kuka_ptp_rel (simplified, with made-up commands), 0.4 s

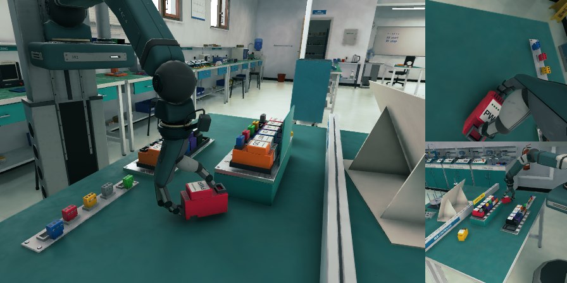R joints 4 76 57 48 113, 714 -25 829, 28 54 -80, -36 -71 -60, 70, tips 15 4 124, 21 88 125, 4 89 125. Torso joints 742. Base. Camera 1078 -354 1128, -65 68 -34, 71 70 3

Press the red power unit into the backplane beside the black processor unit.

PTP_REL {A1 -1.62, A2 -13.58, A3 12.14, A4 2.11, A5 -8.73}
GRIP(54.6)
